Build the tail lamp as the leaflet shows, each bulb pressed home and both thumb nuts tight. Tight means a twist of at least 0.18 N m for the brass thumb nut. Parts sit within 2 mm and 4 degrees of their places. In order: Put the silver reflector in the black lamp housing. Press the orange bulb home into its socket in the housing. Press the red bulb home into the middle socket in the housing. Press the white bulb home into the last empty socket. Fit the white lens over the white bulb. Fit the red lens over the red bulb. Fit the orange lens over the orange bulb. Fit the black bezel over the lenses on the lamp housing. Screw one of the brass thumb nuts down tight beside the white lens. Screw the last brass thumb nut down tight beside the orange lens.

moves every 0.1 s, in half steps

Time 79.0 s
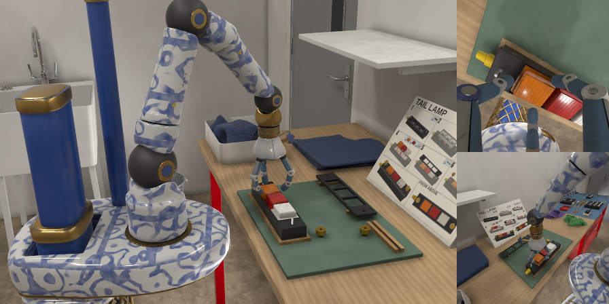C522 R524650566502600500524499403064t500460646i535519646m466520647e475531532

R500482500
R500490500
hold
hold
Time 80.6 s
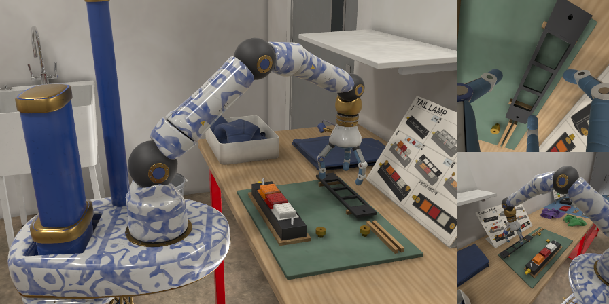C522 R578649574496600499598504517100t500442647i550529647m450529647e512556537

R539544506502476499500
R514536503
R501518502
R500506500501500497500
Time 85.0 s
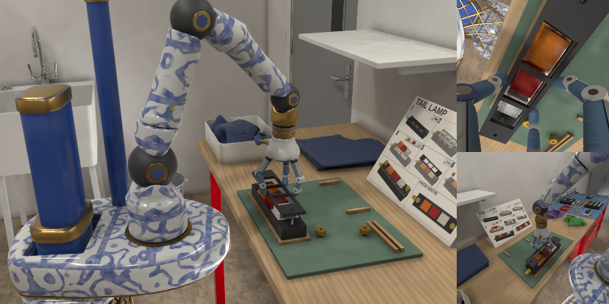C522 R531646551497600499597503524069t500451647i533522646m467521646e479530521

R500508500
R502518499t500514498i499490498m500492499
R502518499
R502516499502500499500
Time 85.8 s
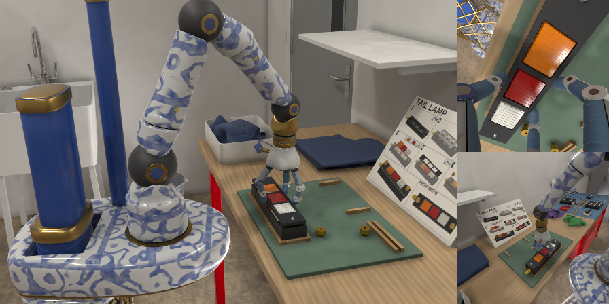C522 R531653551497600499597503524069t500450646i533521646m467521646e483532523

R500508500t500517498i496488498m502489499
hold
hold
R500502500t500509499i498495499m501495499
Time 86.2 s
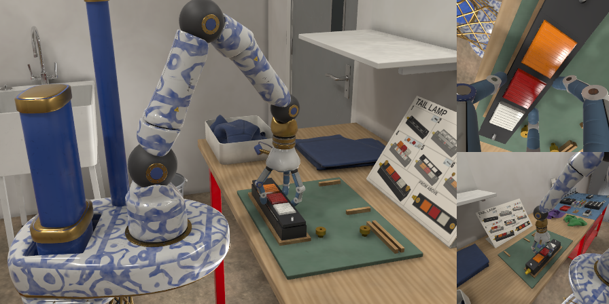C522 R531653552498600499597502524069t500450647i533521646m467520646e484532523

R500500500t500501500i500501500m501500500
Rt500499500i501501500m499501500
R500498500t500499500i502501500m498501500
R500488500t500499500i503500500m497501500
R500478500t500498500i503501500m497501500
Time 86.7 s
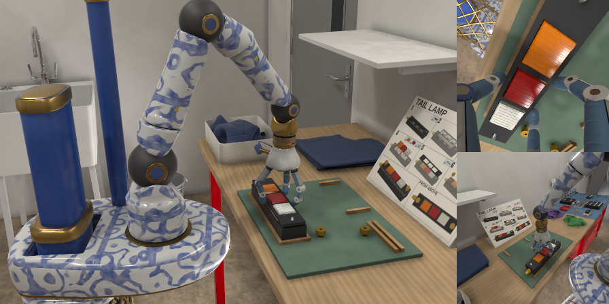C522 R531652552497600499597503524074t500447647i534522645m466522646e483532522

R500474500t500492500i512505501m488506501
R500478500t500492500i514506501m486507501
R500488500t500496500
Rt500501500m494502500
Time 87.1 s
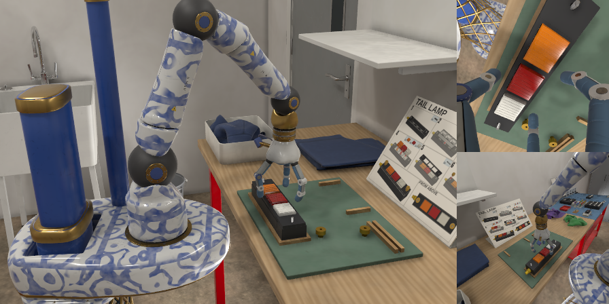C522 R531648552497600499597503524097t500440647i547527647m453528647e480530521

Rt500503500
hold
R499500498t500505500i497498500m502498500
R505500491500498500500t500510500i492496500m507496500
R514498481500494500500t500512500i489494500m510494500
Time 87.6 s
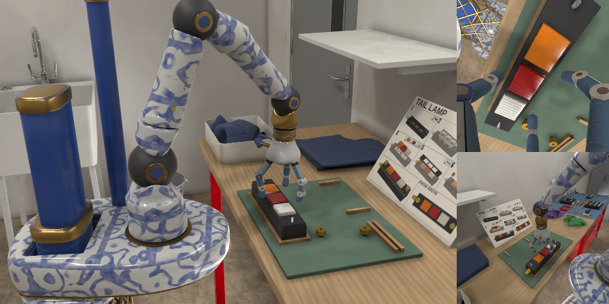C522 R531648551497600499597503524091t500447647i546526647m453527647e480530521

R522496469500482500500i490494500m510494500
R527496461502470499500t500509500i490494500m510494500
R533496454501460497500t500511500i490494500m511494500
R537494448501456497500t500512500i490494500m511494500
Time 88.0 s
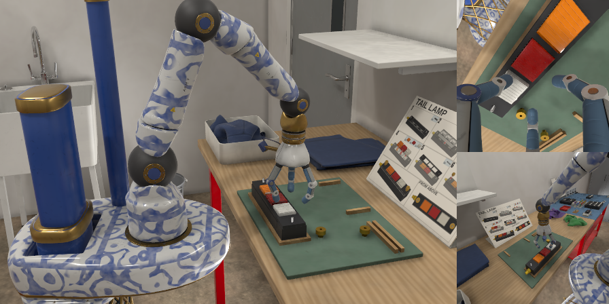C522 R537647543498600500590502543062t500460647i533519647m466519647e482531518

R540494445499452498500t500512500i490494500m511494500
R539496443499452498500t500503499i497498499m503498499
R539500443499452498500t500506498i492495497m508495497
R538504445501452497500t500504500i497498500m503498500
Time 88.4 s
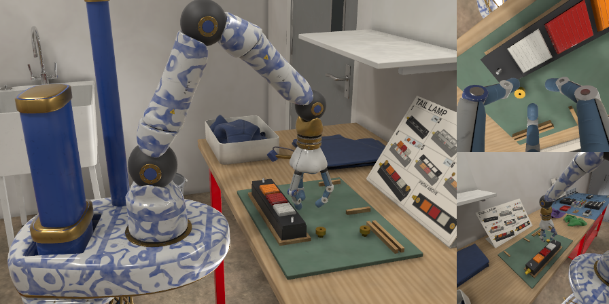C522 R546647531499600500569501572042t500470646i524514645m475514646e486532514

R533514454501460497500t500503499i496498499m504498499
R526522463499468498500t500506498i492496497m508496497
R518530475499482498500t500499501i501501501m499501501
R511530485499492498500t500502500i498498500m503498500
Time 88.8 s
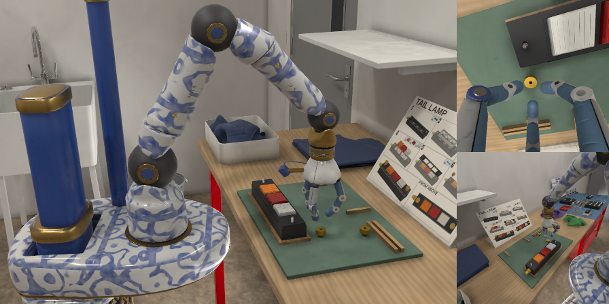C522 R552651523500600500550500586029t500475645i518511644m481511644e491534510

R504524494t500498502i504502503m496502503
R501518497t500502500i498499500m502499500
Rt500499501i503502501m497502501
R500502500
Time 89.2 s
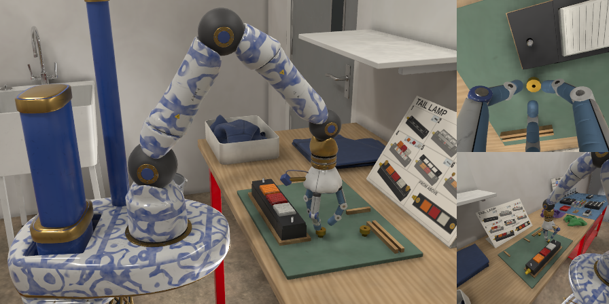C522 R552655522501600500549500587032t500475646i520512646m480512646e494536510

hold
hold
R500516500
R501530502
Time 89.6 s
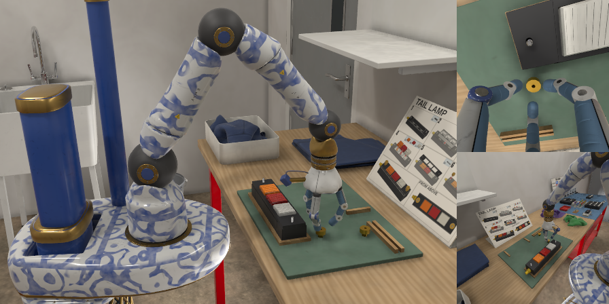C522 R552657522501600500549500587036t500474647i523513646m478513646e495536510

R501530502499502503500
R500522500
R498512501500500500500
hold
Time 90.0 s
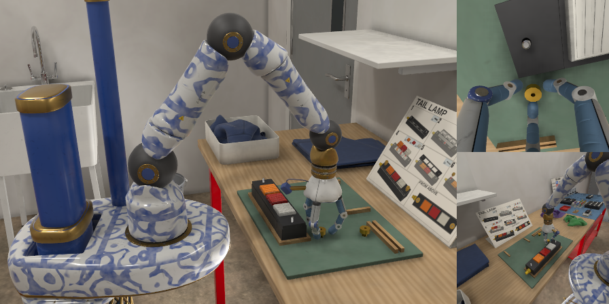C522 R552662522500600499550501587036t500474647i523513646m477513646e499539510

hold
hold
Rt500503500i498499500m502499500
Rt500509500i493496500m507496500
Rt500504500i497498500m503498500
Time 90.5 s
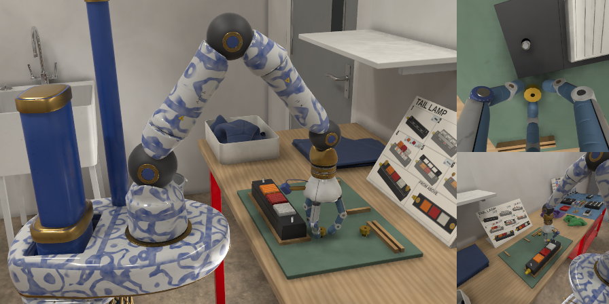C522 R552662522500600499550500587031t500478647i521512646m480512647e498539510

Rt500504498i494497498m506496498
Rt500508496i489494495m511494495
Rt500512495i485491493m515491493
R500498500
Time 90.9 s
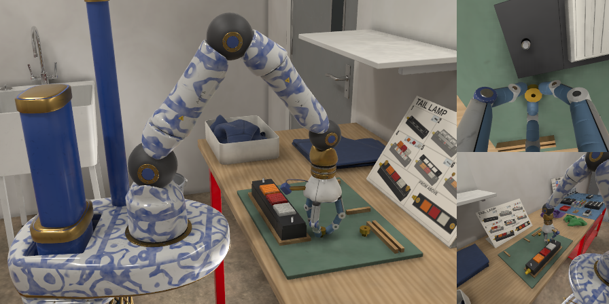C522 R552662522500600499550500587020t500482645i516509645m484509645e498539510

R500486500
R500468500
R497446499m513493493
R496432500500494500500
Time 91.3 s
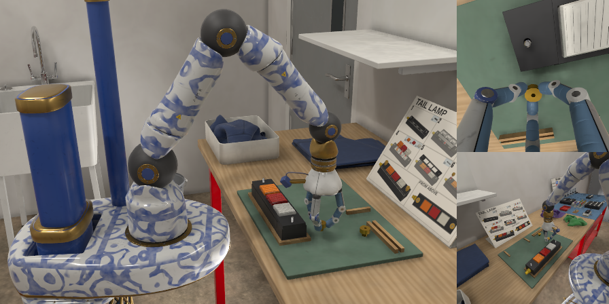C522 R552655522500600499550500587020t500482646i516509645m484508646e494536510

R491438499500468500500
R487452499500438500500
R482464499501416502500
R478470498501404502500
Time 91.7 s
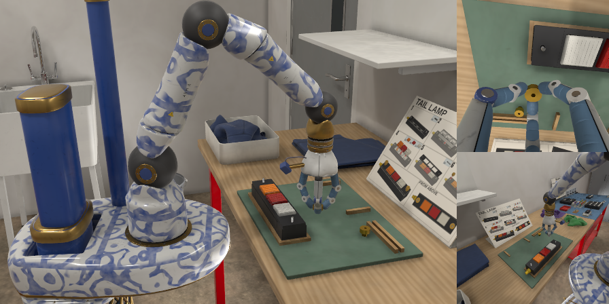C522 R550644522500600500511500599020t500482646i516509645m484508646e486532508

R473478498500400500500
R471486497500398500500
R466492497500400500500
R466498497500400500500
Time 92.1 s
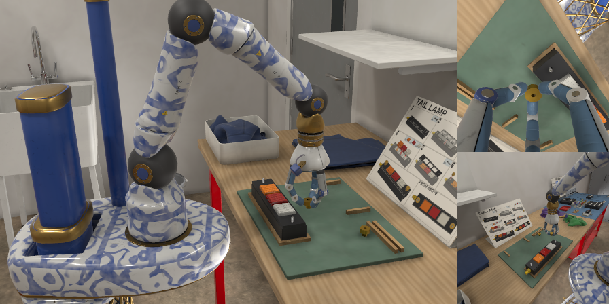C522 R543641521501600500441500580020t500482646i516509645m484508646e478529507

R464500497501400502500
R464504497501404502500
R471512497500426500500
R477518497500454500500
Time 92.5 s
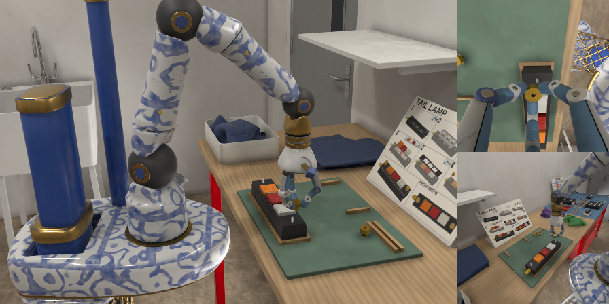C522 R536642521500600500403500526020t500482646i516509645m484508646e474528507

R488512498500478500500
R496504500
hold
hold
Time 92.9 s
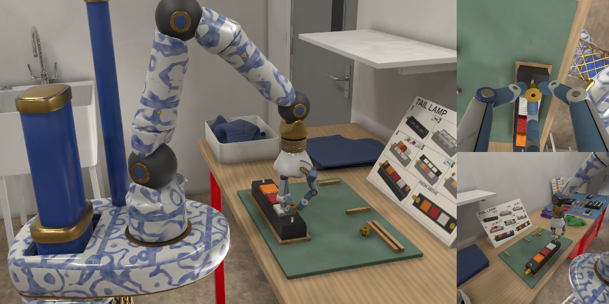C522 R534644521501600500401500516020t500482646i516509645m484508646e473528507

R503508501
R503516501e518506486
R501518502
R500514500
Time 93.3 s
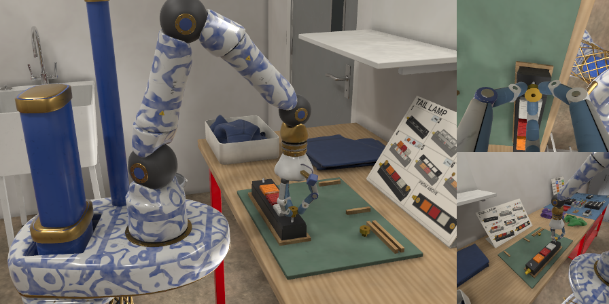C522 R535646521500600500401500517020t500482646i516509645m484508646e476528505

R500512500498500501500
R500512500
hold
R500502500
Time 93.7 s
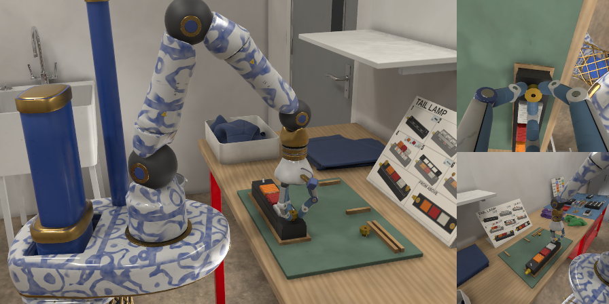C522 R534649521500600500401500517020t500482646i516509645m484508646e478529504

hold
hold
R500500500500506500500t500512494i484491491m516492491
R500500500500544500500t500520490i476487484m524487484
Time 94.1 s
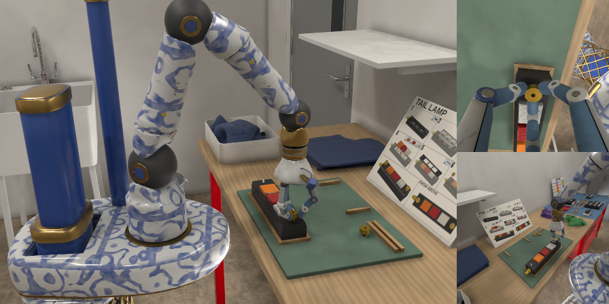C522 R534649521500600500403500522019t500482645i516508645m485509645e478529505

R500500500500584500500t500521489i474486483m526486483
R500500500500602500500i474487483
R500502500500604500500m525485483
R500502500500604500500m524484483
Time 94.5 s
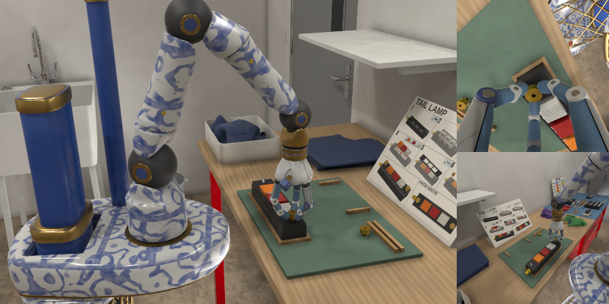C522 R535649521500600500444500583018t500484645i517506645m487511645e478529507

R500502500500604500500i472489483m523483483
R501502502500606500500
R501500502500606500500i472490482m523482483
R501500502500606500500
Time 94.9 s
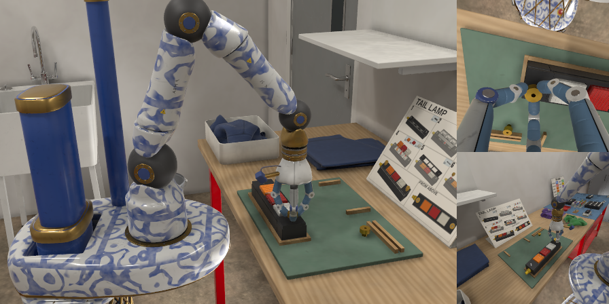C522 R534649521500600500519500598018t500483645i516506645m486510645e477529509

R501502502500606500500i471491483m522482483
R501500502500606500500
R501500502500604500500
R503502501500604500500
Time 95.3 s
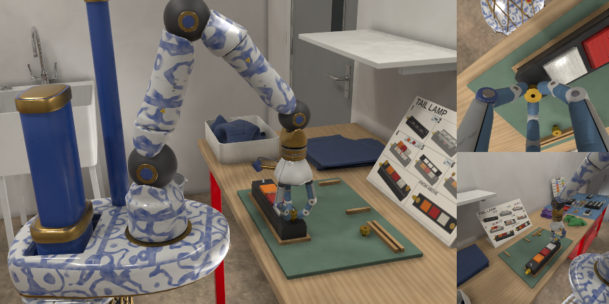C522 R534649521500600500583500556018t500483645i515507645m485509645e477529511

R503502501500606500500
R503500501500606500500t500520488i473491483
R503500501500606500500
R502502499500604500500
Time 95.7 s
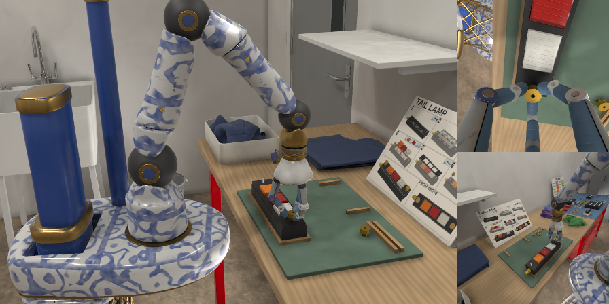C522 R534649521500600500598500481018t500483645i515507645m484509645e477529512

R502502499500604500500
R502500499500606500500
R502500499500606500500
R500502500500606500500t500520489i474491484m525483482
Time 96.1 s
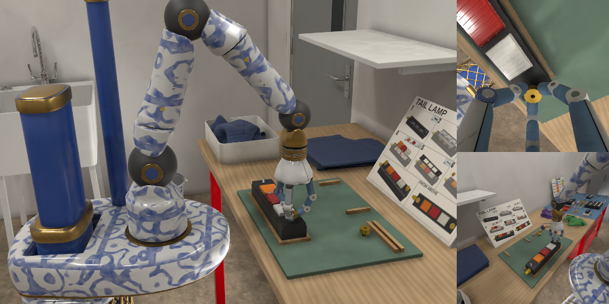C522 R534649521500600500556500417018t500483645i514508645m484509645e477529514

R500502500500606500500
R500500500500604500500
R500500500500606500500
R500500500500606500500
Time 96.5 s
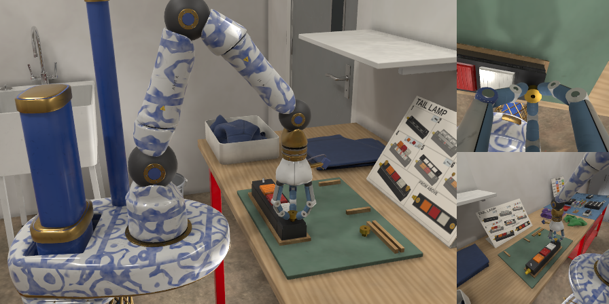C522 R535649521500600500480500402018t500483645i514508645m484509645e477529515

R498500501500604500500
R498502501500604500500
R498502501500598500500
R499502503500562500500
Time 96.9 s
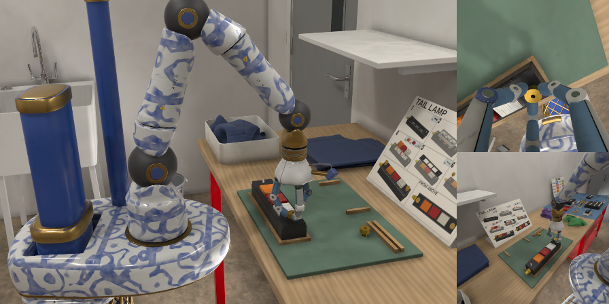C522 R535649521500600500420500439018t500483645i514508645m484509645e476529517

R499502503500524500500
hold
hold
R498500501500496500500t500515492i480492488m520487487
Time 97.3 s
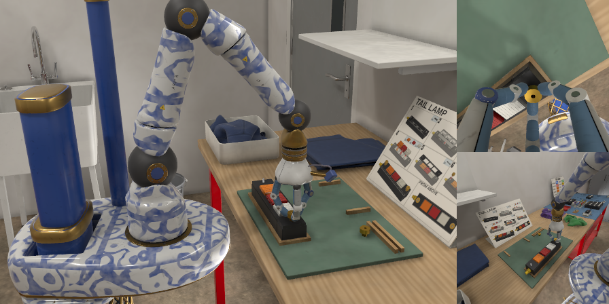C522 R535649521500600500417500444018t500483645i514508645m484509645e476529517

R499500503500492500500t500505498i492497497m507495497
R497500503500482500500t500499500i501500500m500501500
R496498502500466500500t500499500m499500500
R498500501500434500500t500499500i501500500m498501500
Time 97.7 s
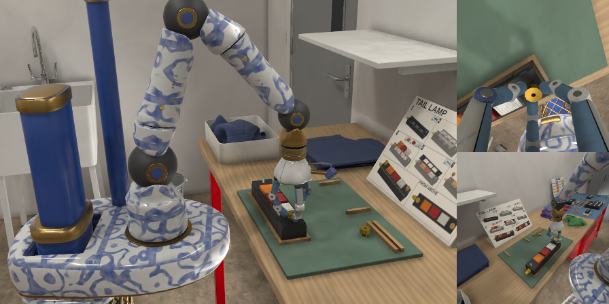C522 R534649521500600500430500429023t500481646i517510646m483509646e476528517

R498500501500404500500t500499500i501501500m498501500
R500500500500390500500t500495500i503502500m496503500
R500500500500388500500t500494500i505502500m496503500
R500500500500390500500i505502501m496503501
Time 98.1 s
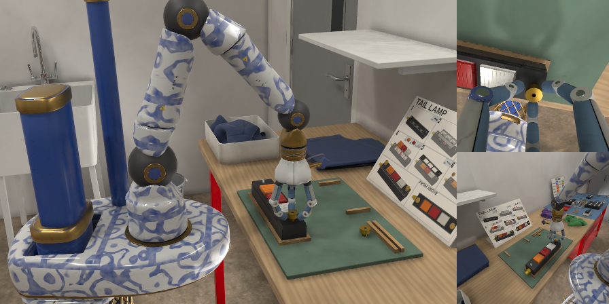C522 R534649521500600500503500400032t500476646i521512646m479512646e476528515

R500498500500390500500t500497501i503501501
R500498500500388500500
R500500500500390500500
R500500500502390499500
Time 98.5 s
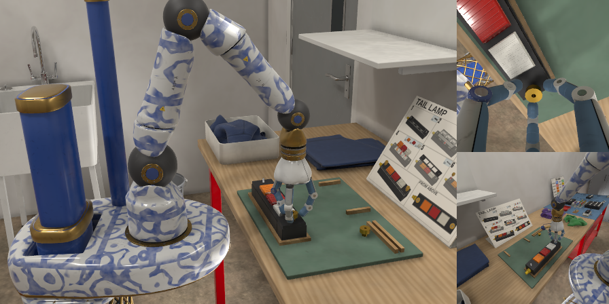C522 R534649521500600500575500434037t500474647i523513647m477513647e476528514

R500500500502390499500
R500500500499388498500
R500500500499388498500
R502500499500390500500
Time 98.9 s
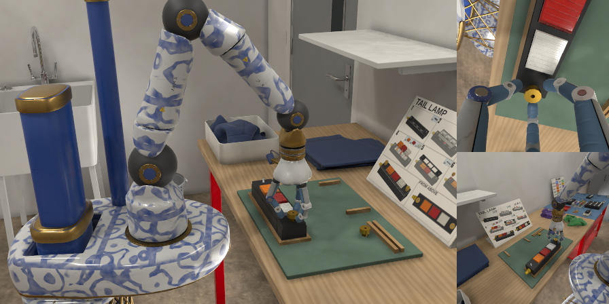C522 R534649521501600500599499512037t500474647i523513647m477513647e476528512

R502500499500390500500
R500500500500390500500
R498500501500390500500
R500500500500388500500
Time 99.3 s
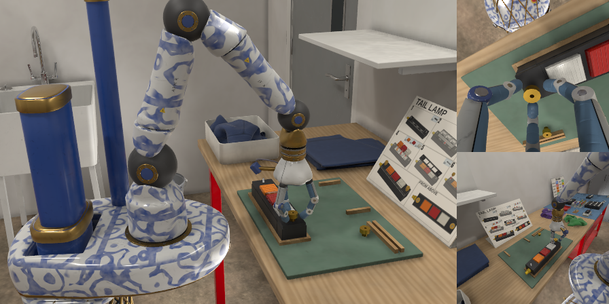C522 R534649521500600501559499581037t500474647i523513647m477513647e477528511

R502498499499388498500
R500498500499390498500
R498500501500390500500
R500500500500388500500
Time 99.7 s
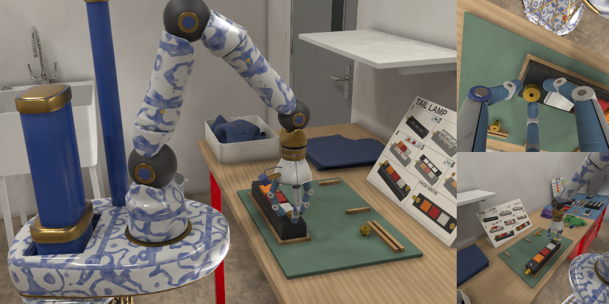C522 R534649521500600501480499598037t500474647i523513647m477513647e477529509

R500500500500390500500
R499500498500390500500
R499500498499390498500
R500500500499390498500
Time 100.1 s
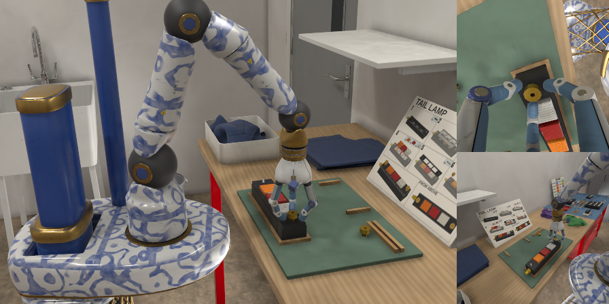C522 R534649521500600501414500552037t500474647i523513647m477513647e477529507

R500500500500396500500e504502483
R500500500500434500500
R500500500500476500500
hold
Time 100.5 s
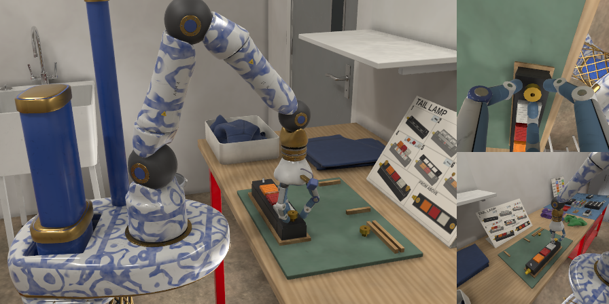C522 R534649521500600500401500514037t500474647i523513647m477513647e478529505

hold
Rt500503500i497499500m502499500
R501498497500504500500t500509500i493496500m507496500
R501498497500506500500t500508500m506497500
R502500499500506500500t500507497i491495496m509495496
